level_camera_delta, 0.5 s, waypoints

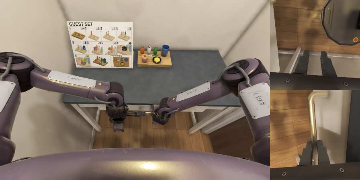R 129 765 314, 2 89 46, 1 -46 89, 10. L -73 661 201, 0 100 0, -3 0 -100, 24. Base. Head 0 57. Camera 1489, 0 84 54, 100 0 0

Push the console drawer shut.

R501501502500500500491 L500501502500500500500 B500500500 E500500
